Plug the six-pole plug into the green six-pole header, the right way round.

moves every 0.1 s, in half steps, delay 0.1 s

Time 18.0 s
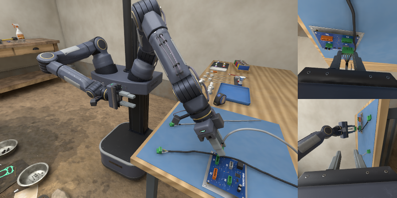C528 R488576384587499451501600500034e369552444 L563591332555578471547500588030e498494400

hold
hold
hold
hold
hold
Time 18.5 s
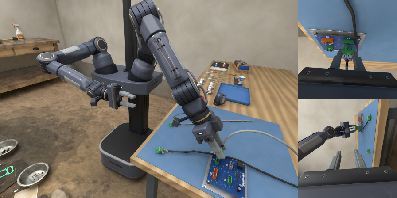C528 R488576384587499451501600500034e369552444 L563593331555577467551500586030e497496399

L498498501
L498500501
L501504502497500499500
L501504502
L499504503
L499502503
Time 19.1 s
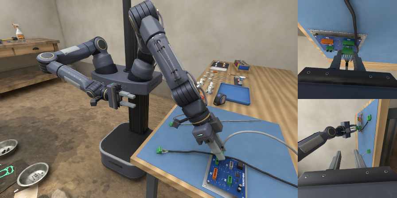C528 R488576384587499451501600500034e369552444 L563594331555576466551501586030e497497399

L499502503
L499502503
L499502503
L499504503
L499506503
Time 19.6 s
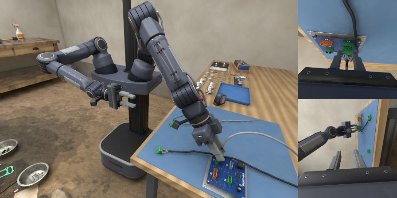C528 R488576384587499451501600500034e369552444 L564595331555576466551501586030e496498398

L499506503
L499508503
L499510503
L499514503
L499514503
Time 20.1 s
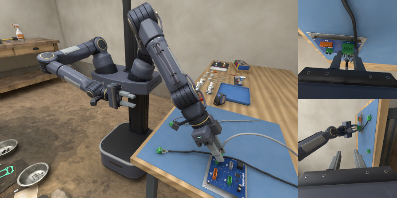C528 R488576384587499451501600500034e369552444 L564596331556576466551501586030e496499397

L501498502500500500500
L499498503
hold
hold
hold
hold
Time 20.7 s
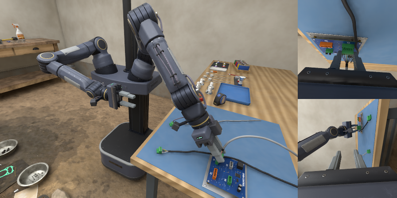C528 R488576384587499451501600500034e369552444 L564596331556576466551501586030e496499397

L498496504500500500510
L498498504501500502506
hold
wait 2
L501496502502498503500
L501492502506498510500
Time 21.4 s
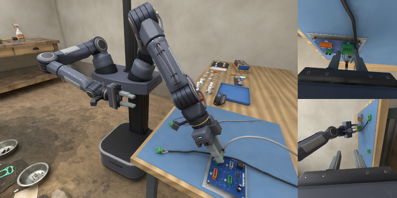C528 R488576384587499451501600500034e369552444 L564596331555576466551501586036e496499397

L503488501510500517500
L504486500514500520500
L504488500513500522500
L502492499513500522500
L503494501511500519500
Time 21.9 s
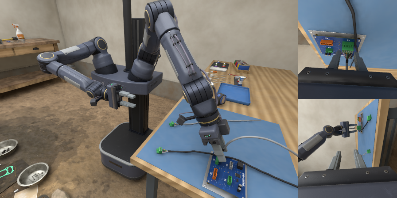C528 R488576384587499451501600500034e369552444 L564594331543587475550500586036e512494401

L501496502509500516500
L501498502504500511500
hold
hold
L499496503500500500488
